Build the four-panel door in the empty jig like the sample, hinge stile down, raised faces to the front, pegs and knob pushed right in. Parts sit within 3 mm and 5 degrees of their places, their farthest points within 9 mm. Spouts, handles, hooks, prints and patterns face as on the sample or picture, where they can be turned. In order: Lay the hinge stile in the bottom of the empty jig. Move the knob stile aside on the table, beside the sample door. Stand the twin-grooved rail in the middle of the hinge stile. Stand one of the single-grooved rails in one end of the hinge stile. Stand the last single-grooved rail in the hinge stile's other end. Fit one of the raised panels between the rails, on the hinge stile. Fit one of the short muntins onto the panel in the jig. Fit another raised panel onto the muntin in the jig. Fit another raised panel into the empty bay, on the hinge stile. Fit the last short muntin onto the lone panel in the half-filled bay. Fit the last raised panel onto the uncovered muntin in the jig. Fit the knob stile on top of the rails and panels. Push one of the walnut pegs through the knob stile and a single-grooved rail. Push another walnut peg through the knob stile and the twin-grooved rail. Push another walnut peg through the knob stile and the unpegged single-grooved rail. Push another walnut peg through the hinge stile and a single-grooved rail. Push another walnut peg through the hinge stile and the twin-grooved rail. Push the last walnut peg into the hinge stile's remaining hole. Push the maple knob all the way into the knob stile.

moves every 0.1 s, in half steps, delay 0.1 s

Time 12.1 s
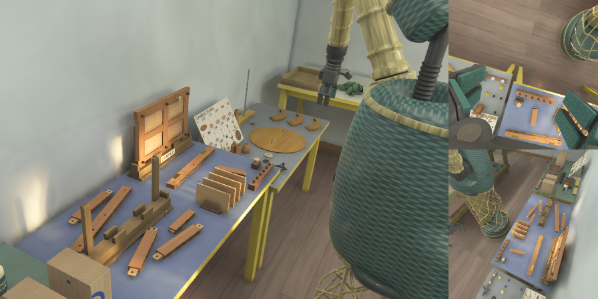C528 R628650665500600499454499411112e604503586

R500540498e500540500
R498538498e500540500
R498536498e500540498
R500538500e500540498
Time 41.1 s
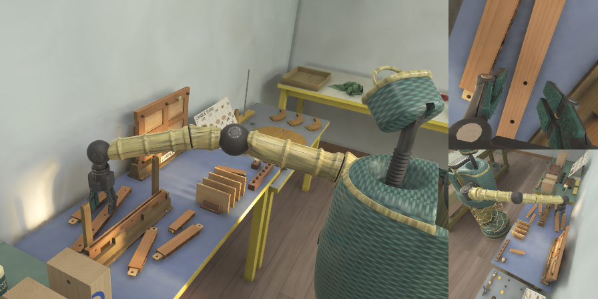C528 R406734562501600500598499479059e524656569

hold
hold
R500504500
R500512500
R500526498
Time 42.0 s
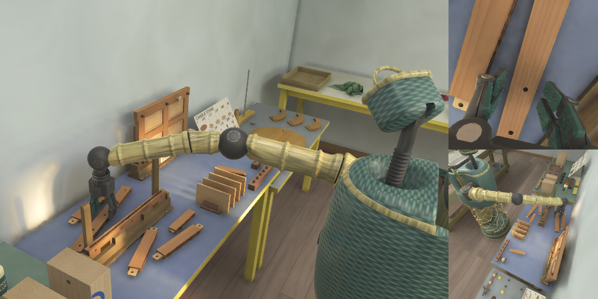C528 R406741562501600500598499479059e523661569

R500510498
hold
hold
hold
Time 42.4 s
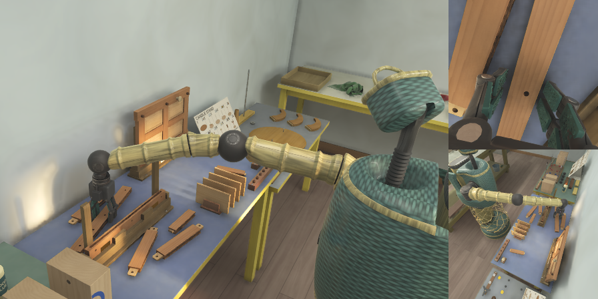C528 R406743562501600500598499479059e523662568

R500500500500500500468
hold
hold
hold
hold
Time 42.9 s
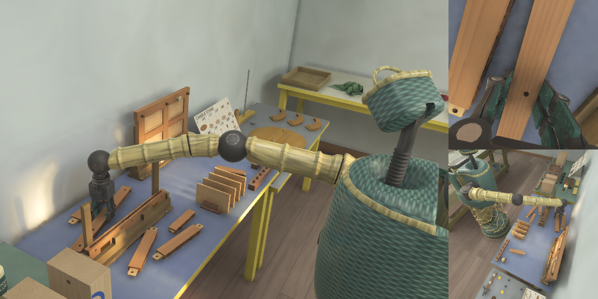C528 R405744562501600500598499479041e523663568

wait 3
R502494500
R502488500
R502474500
R508458502500502500500
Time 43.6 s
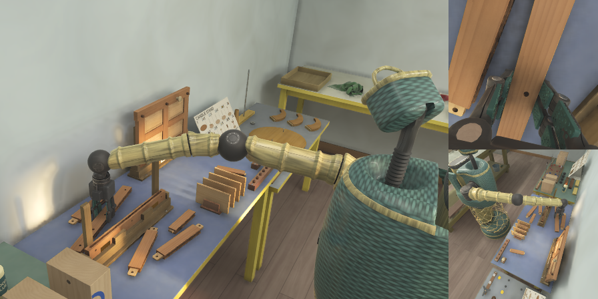C528 R406743562501600500598499479041e523662569

R527442513500504500500e526432545
R548434527500504500500e540410568
R559440551500504500500
R560454567498504500500
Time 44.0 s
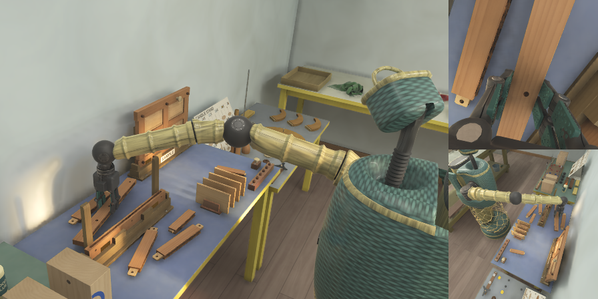C528 R411732565500600500597500477041e528649578

R556468577498506498500
R555476583500506498500
R553480585500506498500
R551484587500506500500
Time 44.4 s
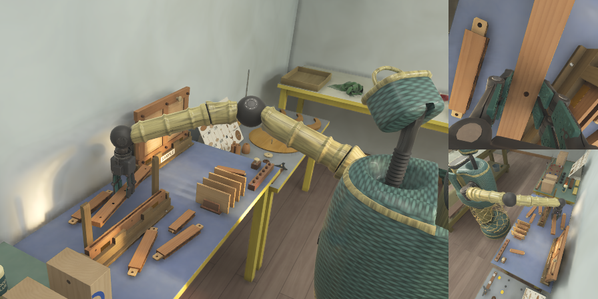C528 R424725581500600500596500473041e539637595

R547490592500504500500
R547496590500504500500
R545498590500506498500
R545500590500506498500
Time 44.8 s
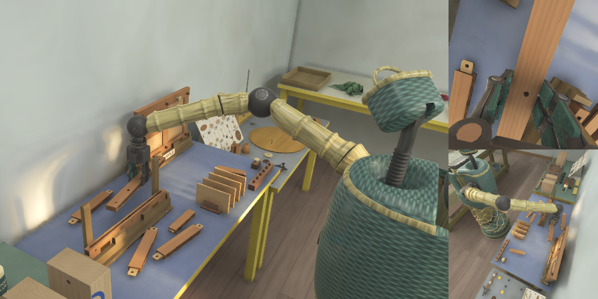C528 R434723601500600500595500470041e550633609

R543506590500506500500
R543512588
R543522588500504500500
R539532584500506500500
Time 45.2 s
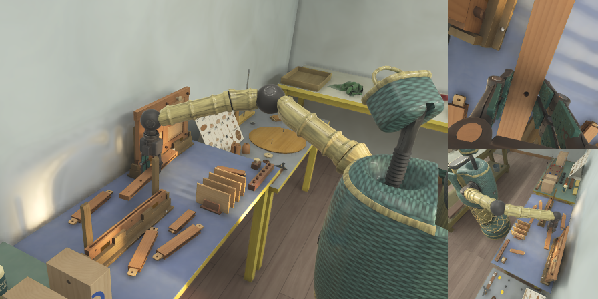C528 R444724621500600499594500466041e560634619

R530546567502506500500
R521556547502504500500
R511554521
R504542506
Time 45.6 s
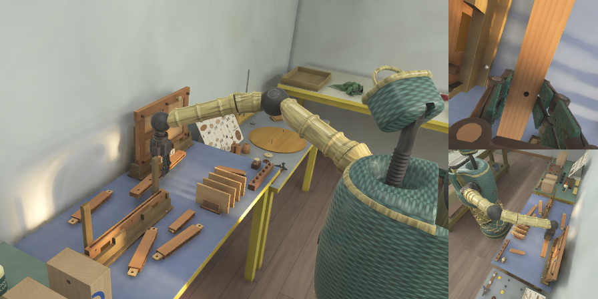C528 R450734636500600499593500462041e564639625

R500522500
R500510498
R500502498
hold
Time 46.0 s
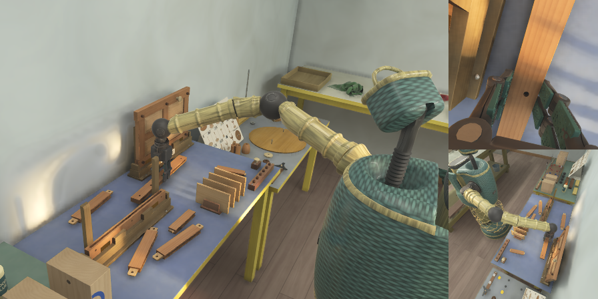C528 R451741637500600500593500462041e564643626

hold
hold
R500498500
R500502500
R500508498500500498500
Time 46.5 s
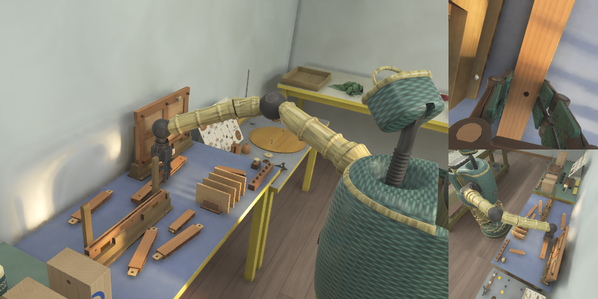C528 R451741637500600500593500462041e564643626

R500510498
R500506500
R502502500
hold
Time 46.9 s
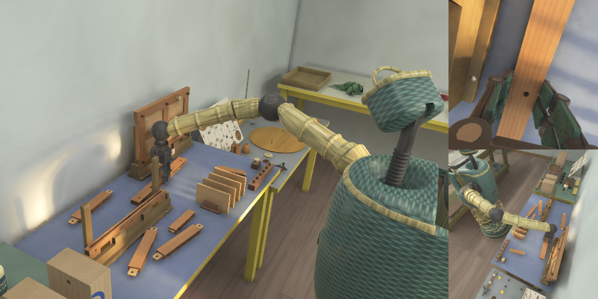C528 R451743637501600499593499462041e563644626

R500500498500500500513
hold
hold
hold
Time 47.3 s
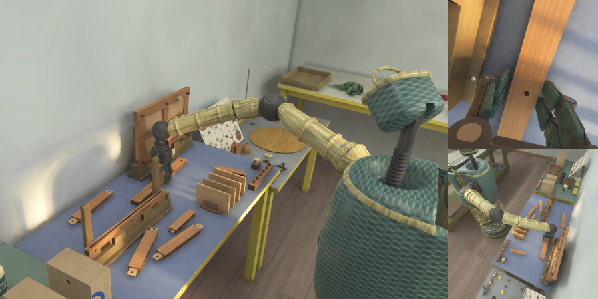C528 R451744636501600499593499462054e563644626

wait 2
R500494500
R500486500
R504466498
R508446492
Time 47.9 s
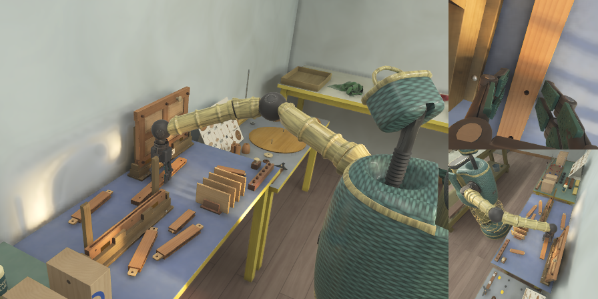C528 R451742637501600499593499462054e563644626

R519424481
R530412470
R532404462
R528406454500500498505
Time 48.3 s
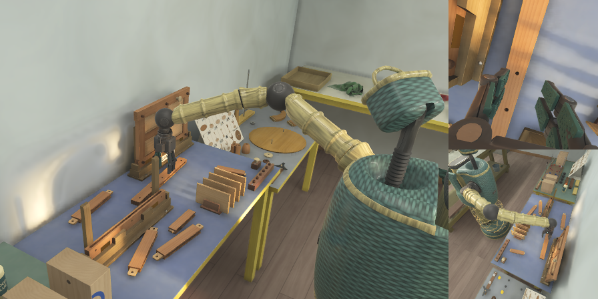C528 R456725632500600500593500462054e569633627

R519410447
R515412439
R508416431
R502420426
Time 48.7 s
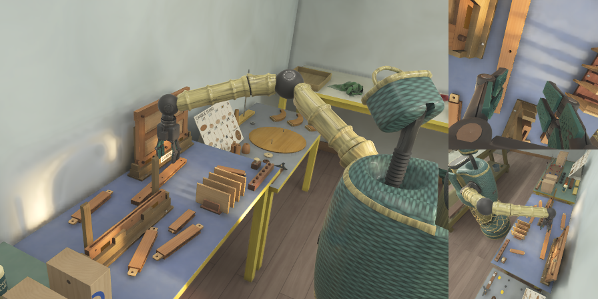C528 R460705620501600500593499462059e576619626

R494426420
R489432416
R485438415
R477442413
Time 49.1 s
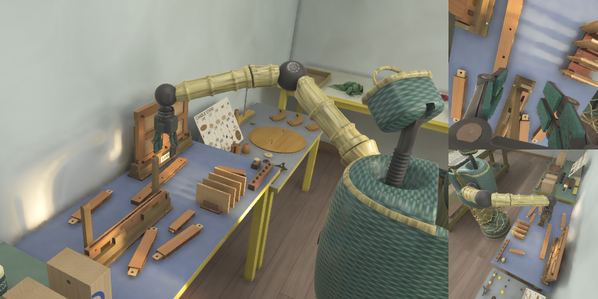C528 R459690603501600500593499462059e575609620

R471448409
R467454410500498502500
R461460408
R457466408
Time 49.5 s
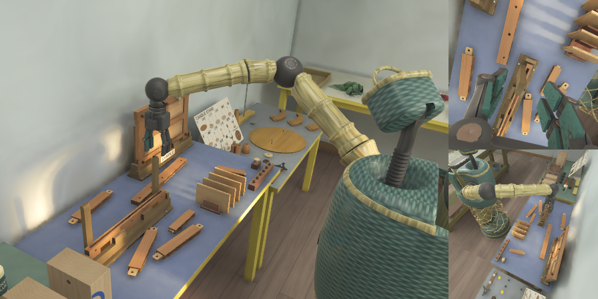C528 R452679584500600500593500463059e569603610

R449472411
R443478413
R435486417
R428496426
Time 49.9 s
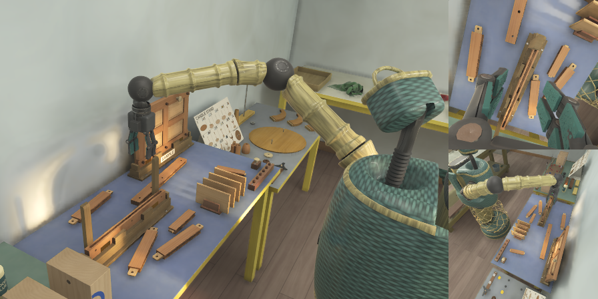C528 R441673564501600500593499463059e558602596

R425506448
R430516470
R449514491
R472510502
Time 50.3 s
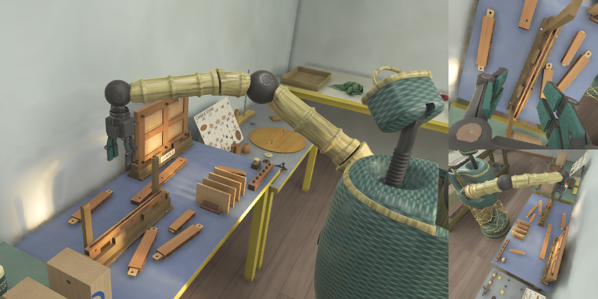C528 R425675554501600500593499463059e544610580

R490504505
hold
hold
hold
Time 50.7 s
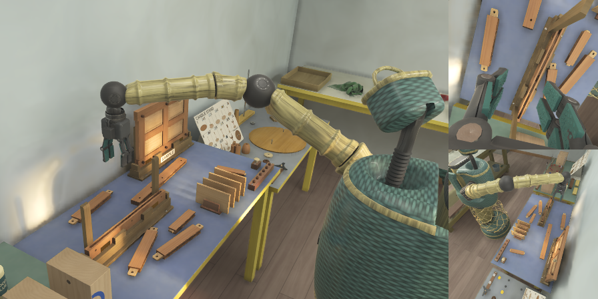C528 R423676555501600500593499463059e541613578

B503500500
B513500500
B526500500
B538500499
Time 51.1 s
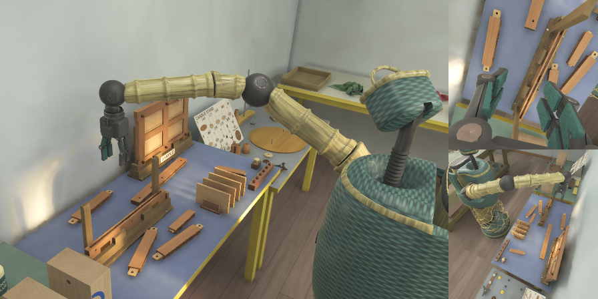C528 R420675556500600500593500463059e539612579

B547500499
B551500500
B551500500
B548500500
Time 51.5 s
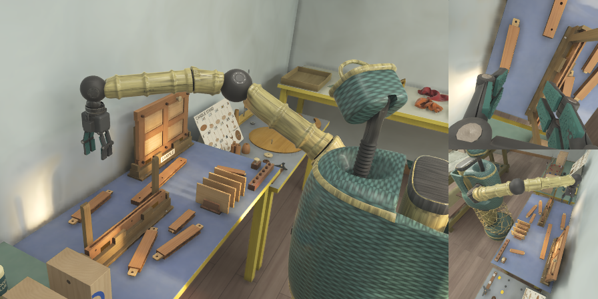C528 R401676566500600500593500463059e522612588

B540500500
B529500500
B516500500
hold
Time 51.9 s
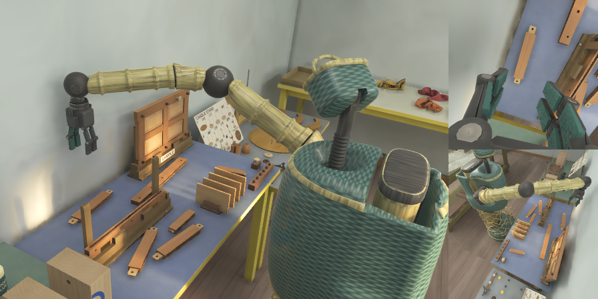C528 R387676573501600500593499463059e506613596

hold
hold
hold
hold
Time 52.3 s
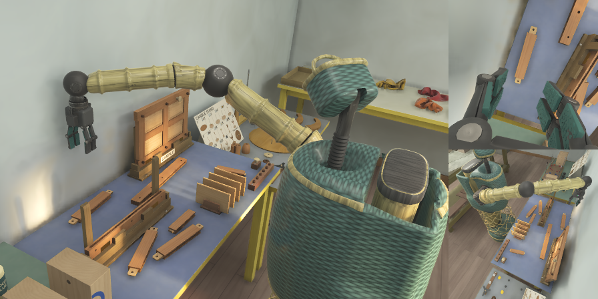C528 R387676573500600500593500463059e505612596

hold
hold
hold
hold
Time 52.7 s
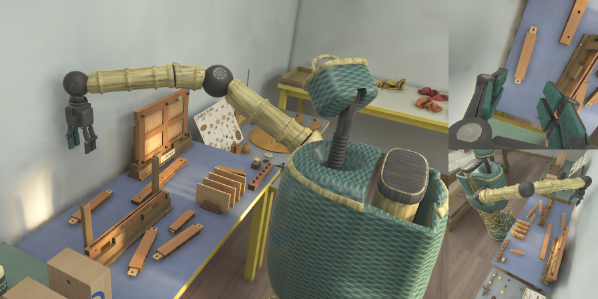C528 R387676573500600500593500463059e505613596

R500494500
R500492500
R500512498
R500542498
R500574500
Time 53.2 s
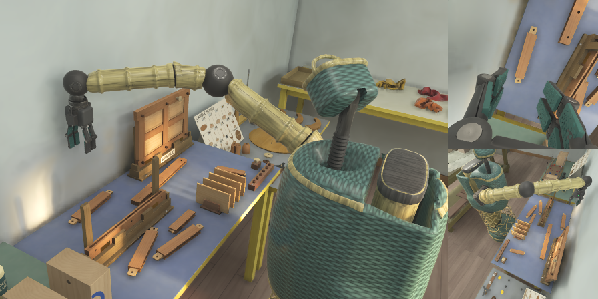C528 R387676573500600500593500463059e505613596

R500592502
R502600500
R502598500
R502598498
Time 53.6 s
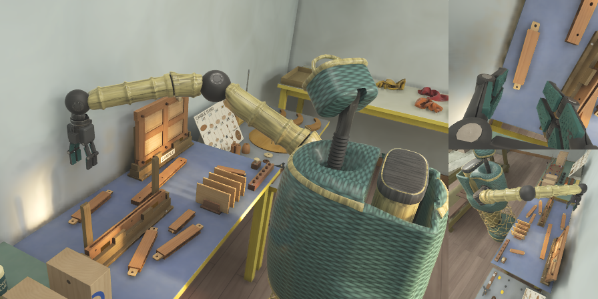C528 R387694573500600500593500463059e503619600

R500598498
R500600498
R500596500
R500588500
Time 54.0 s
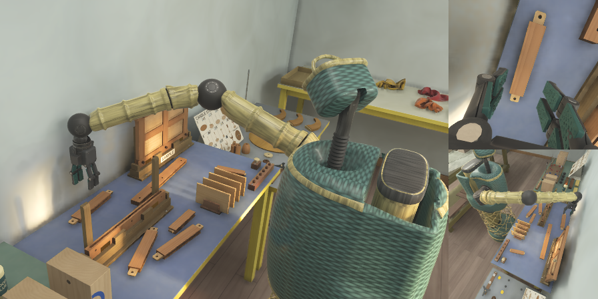C528 R387716573501600500593500463059e500629602

R500574500
R500548500
R502524500
R502508498
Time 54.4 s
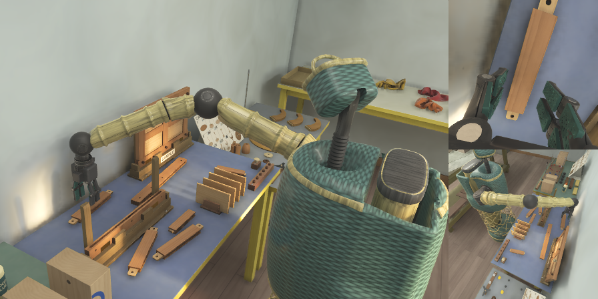C528 R387733573501600500593499463059e498637602

hold
R500500500
hold
hold
hold
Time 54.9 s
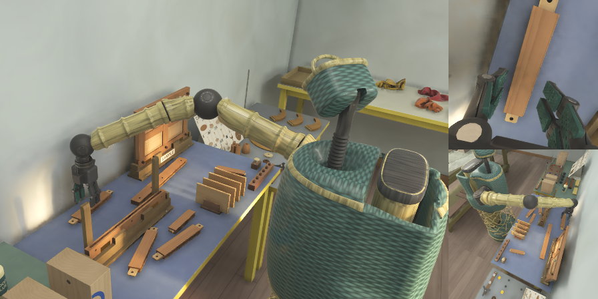C528 R388734573500600500593500463059e498637602

hold
R498500498
hold
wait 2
R502504502
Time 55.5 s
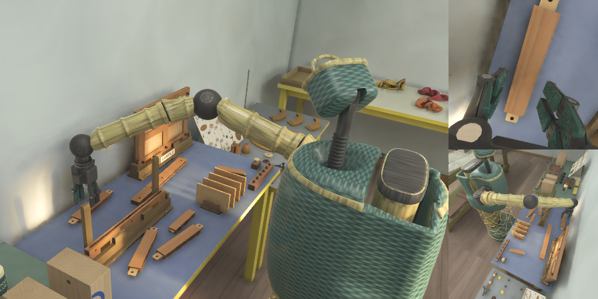C528 R387734573500600500593500463059e498638602

R502514502
R502528500
R500536500
R500536500
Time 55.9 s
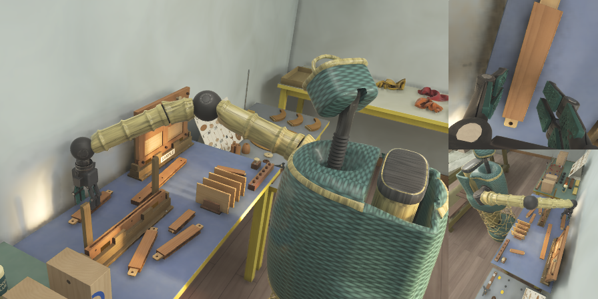C528 R388738573500600500593500463059e497639602

R500528500
R500518500
R500510500
hold
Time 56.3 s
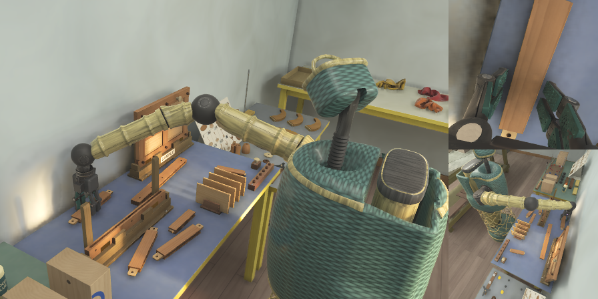C528 R388744573500600500593500463059e496643602

hold
hold
R500500500500500500468
hold
hold
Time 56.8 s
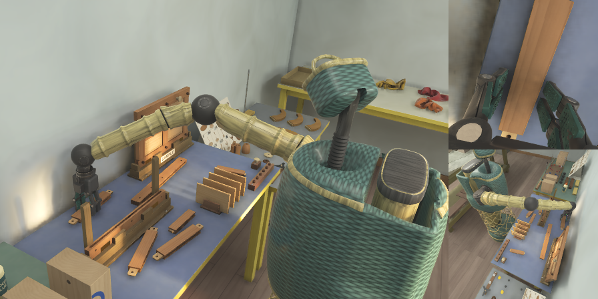C528 R388744573500600500593500463053e496643602

hold
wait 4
R502496500
R502490500
R500474500
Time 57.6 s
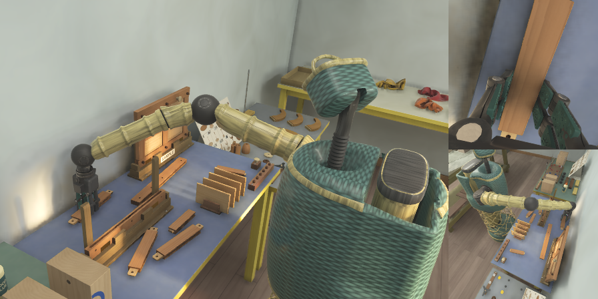C528 R388744573500600500593500463041e496643602

R500458498
R500434498
R500414500
R500404500
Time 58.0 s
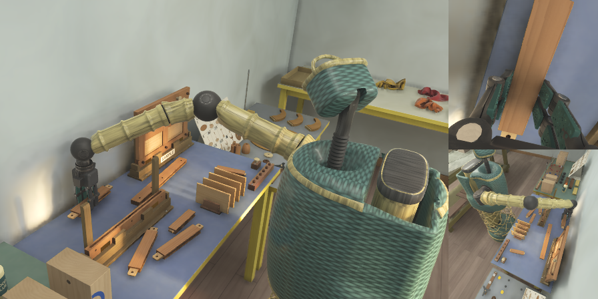C528 R388735573500600500593500463041e498638603

R500402498
R500402498
R500400500
R500400500
